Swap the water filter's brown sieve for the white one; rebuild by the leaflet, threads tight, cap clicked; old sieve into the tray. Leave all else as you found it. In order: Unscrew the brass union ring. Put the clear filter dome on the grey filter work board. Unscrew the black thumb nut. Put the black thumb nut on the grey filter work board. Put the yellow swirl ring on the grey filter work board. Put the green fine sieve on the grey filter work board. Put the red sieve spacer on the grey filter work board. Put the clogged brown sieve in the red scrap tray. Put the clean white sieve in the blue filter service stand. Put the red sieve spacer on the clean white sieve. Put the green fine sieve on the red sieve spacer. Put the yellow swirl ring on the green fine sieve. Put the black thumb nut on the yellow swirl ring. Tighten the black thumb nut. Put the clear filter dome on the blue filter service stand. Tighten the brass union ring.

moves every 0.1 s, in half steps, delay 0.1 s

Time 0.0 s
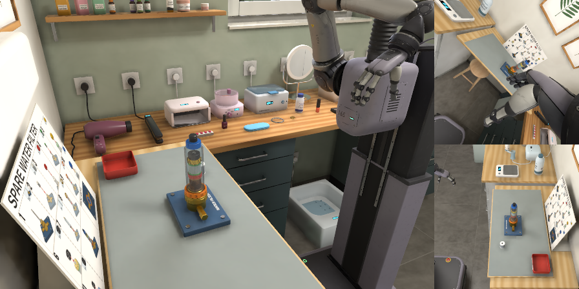C526 R598562431500600500406500465081t513490603i518589604m503590605r489590602e575508500

hold
R500494500
R500480500e500482500
R500462500e500464500
R500450500e500448500
R501452498e501448498
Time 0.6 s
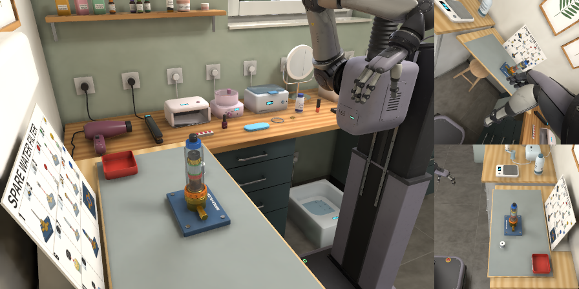C526 R598559431500600500406500465081t513490603i518589604m503590605r489590602e575506500

R501466498e501462498
hold
R500492500
hold
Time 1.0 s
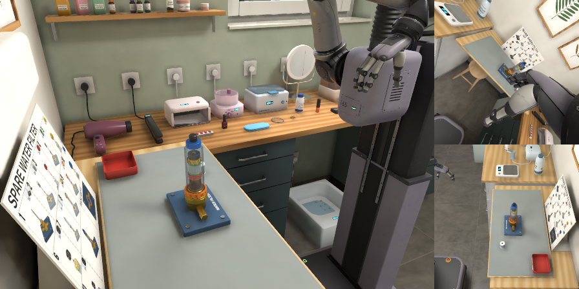C526 R598553431500600500406500465081t513490603i518589604m503590605r489590602e575499500

hold
B501501500
B506506501
B514515501
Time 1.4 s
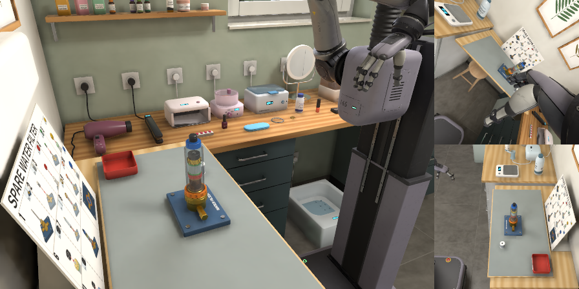C526 R598553431500600500406500465081t513490603i518589604m503590605r489590602e575499500

B524525502
B532534503
B539540504
B543545504
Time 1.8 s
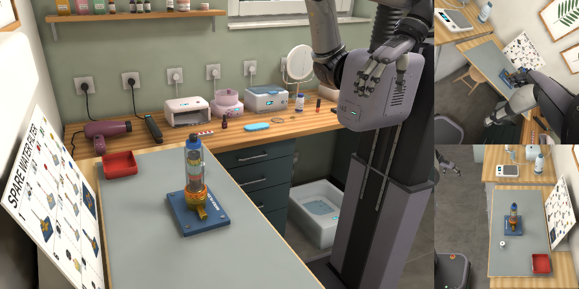C526 R592553417500600500407500464081t513490603i518589604m503590605r489590602e570499488

B545547504
B545548504
B544546504
B540542504
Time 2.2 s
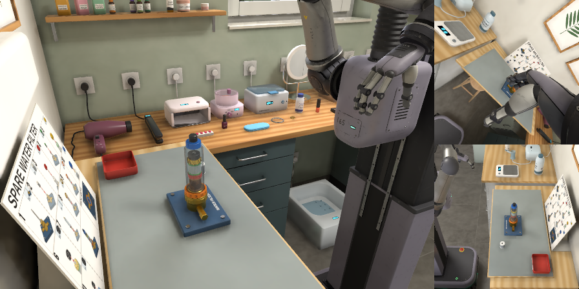C526 R582553391500600500407500463081t513490603i518589604m503590605r489590602e559499463

B534535503
B526527502
B518518501
B509509501
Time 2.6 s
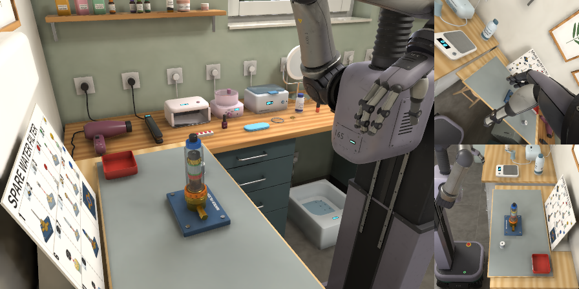C526 R575553372500600500407500463081t513490603i518589604m503590605r489590602e551499443

hold
hold
hold
hold
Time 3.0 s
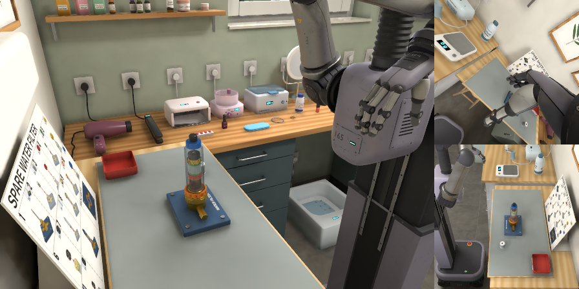C526 R575553372500600500407500462081t513490603i518589604m503590605r489590602e550499440

hold
hold
Rr500496501
Ri501500500m501500500r500476499
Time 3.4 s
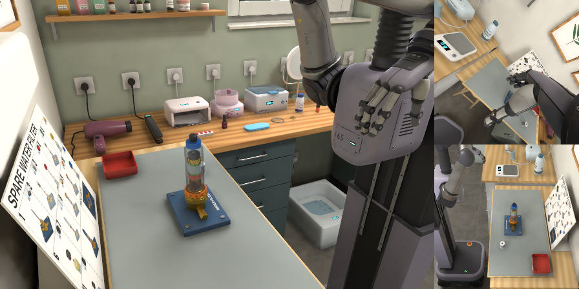C526 R575553371500600500407500462081t513490603i518589604m503590605r489590602e550499440

Ri502500500r501449481
Rm502500500r502449459
Rr503469458
Rr502492470
